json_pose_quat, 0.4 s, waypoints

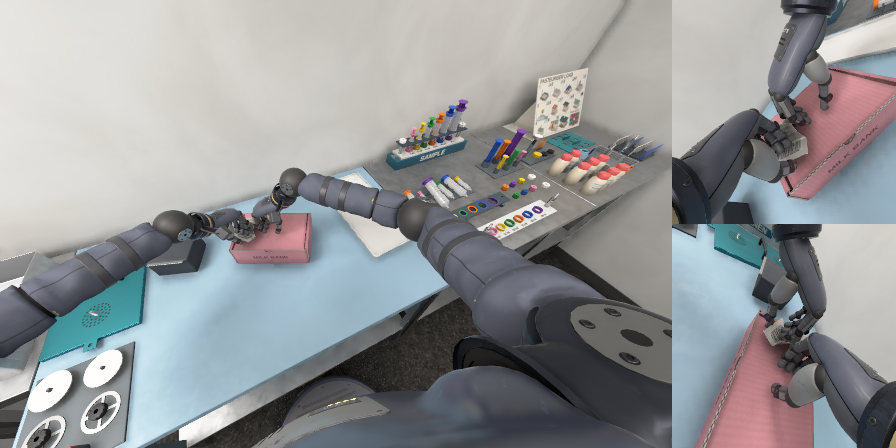R 614 22 953, 1 -1 -100, 50 86 -1, 25, tips 15 26 124, 21 66 125, 4 66 125, -12 67 122, -28 69 109. L 618 107 956, 6 -14 -99, -83 55 -12, 17, tips 15 -26 125, 21 -60 126, 4 -57 124, -13 -57 122, -28 -56 109. Base. Head -19 50. Camera 119 -27 1508, 61 -21 -76, -33 -94 0
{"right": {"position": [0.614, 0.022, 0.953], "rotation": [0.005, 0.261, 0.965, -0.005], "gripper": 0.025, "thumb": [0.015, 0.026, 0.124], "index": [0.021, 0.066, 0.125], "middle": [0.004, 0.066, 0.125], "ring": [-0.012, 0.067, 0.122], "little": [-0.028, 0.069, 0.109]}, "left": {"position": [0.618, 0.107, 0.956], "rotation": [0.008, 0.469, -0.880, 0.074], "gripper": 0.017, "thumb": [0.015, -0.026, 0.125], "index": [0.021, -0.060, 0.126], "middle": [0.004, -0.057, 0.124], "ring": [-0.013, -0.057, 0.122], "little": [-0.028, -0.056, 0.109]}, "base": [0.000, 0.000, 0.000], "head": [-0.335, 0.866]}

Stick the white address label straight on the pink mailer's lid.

{"right": {"position": [0.583, 0.032, 0.945], "rotation": [-0.002, 0.260, 0.966, -0.011], "gripper": 0.026, "thumb": [0.015, 0.027, 0.124], "index": [0.021, 0.067, 0.125], "middle": [0.004, 0.068, 0.126]}, "left": {"position": [0.616, 0.110, 0.945], "rotation": [0.020, 0.470, -0.880, 0.068], "gripper": 0.002, "thumb": [0.015, -0.038, 0.123], "index": [0.021, -0.055, 0.124], "middle": [0.004, -0.058, 0.124], "ring": [-0.013, -0.054, 0.121]}, "head": [-0.333, 0.866]}
